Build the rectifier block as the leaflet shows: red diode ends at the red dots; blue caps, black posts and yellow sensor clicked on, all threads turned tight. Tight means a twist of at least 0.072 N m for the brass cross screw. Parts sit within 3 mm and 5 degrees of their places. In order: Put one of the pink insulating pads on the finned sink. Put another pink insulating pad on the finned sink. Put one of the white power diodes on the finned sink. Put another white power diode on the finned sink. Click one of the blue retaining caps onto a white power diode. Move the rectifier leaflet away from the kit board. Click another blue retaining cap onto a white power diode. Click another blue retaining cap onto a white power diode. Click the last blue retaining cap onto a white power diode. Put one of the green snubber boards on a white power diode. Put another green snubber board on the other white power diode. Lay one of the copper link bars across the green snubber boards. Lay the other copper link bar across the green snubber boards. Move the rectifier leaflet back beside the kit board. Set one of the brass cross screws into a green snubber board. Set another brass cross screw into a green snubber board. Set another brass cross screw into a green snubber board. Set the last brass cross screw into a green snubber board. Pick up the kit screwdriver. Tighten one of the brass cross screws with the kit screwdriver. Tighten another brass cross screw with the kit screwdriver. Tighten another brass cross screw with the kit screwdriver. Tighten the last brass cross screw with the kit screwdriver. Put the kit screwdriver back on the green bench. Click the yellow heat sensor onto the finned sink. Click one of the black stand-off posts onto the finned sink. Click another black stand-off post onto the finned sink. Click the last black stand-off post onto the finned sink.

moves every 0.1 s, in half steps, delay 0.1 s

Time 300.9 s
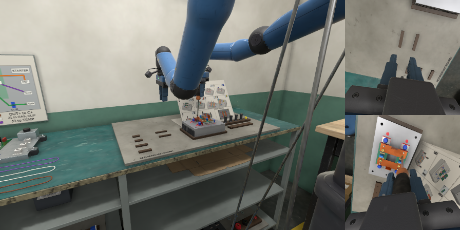C517 R538544488500600500419500558030e585480423 L489547477498600508543508410024e512519402

R501502502500508500500
R501502502500548500500
R500502500500592500500
R500502500500612500500
R500502500500616500500
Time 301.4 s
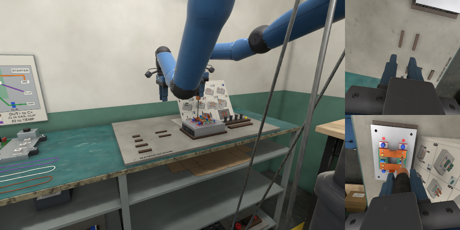C517 R538544488500600500443500583030e585479424 L489547477498600508543508410024e512519402

R500502500500616500500
R502502499500616500500
R502502499502616499500
R500502500500616500500
R500502500500616500500
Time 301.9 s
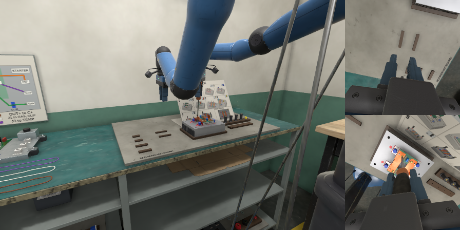C517 R538544488500600500547500588030e585481423 L489547477498600508543508410024e512519402

R500504500500616500500
R502504499500614500500
R502504499500614500500
R500504500500614500500
R500504500500614500500
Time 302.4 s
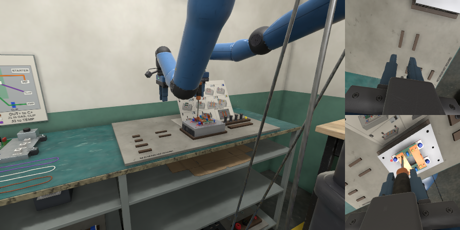C517 R538544488500600500600500509030e585480423 L489547477498600508543508410024e512519402

R500504500500616500500
R500504500500616500500
R500504500500614500500
R500504500500614500500
R500504500500614500500
